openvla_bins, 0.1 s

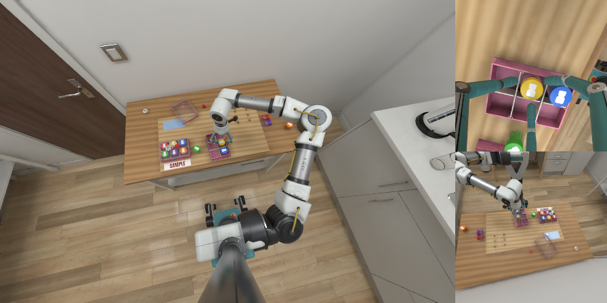R -31 -68 903, 0 35 94, 0 94 -35, 49, tips 0 -31 199, 27 15 199, -27 16 199. Base. Camera 896, 0 -36 -93

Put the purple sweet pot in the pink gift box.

140 121 130 137 125 126 72 128 128 128 128 128 128 128 128 128 128 128 128
